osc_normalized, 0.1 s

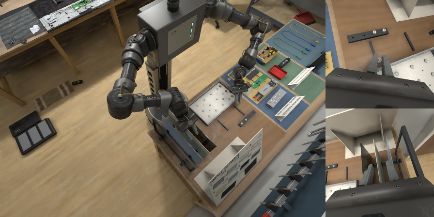R 578 -304 255, 67 1 -75, 1 -100 0, 36. L 586 164 88, 58 -33 -74, -49 -87 0, 12. Base. Camera 689 -577 1121, -36 26 -90, 64 77 -3

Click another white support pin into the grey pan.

[0.000, 0.000, 0.000, 0.000, 0.000, 0.000, 0.35, -0.136, -0.018, -0.002, 0.000, 0.000, 0.000, 1.00, 0.000, 0.000, 0.000]
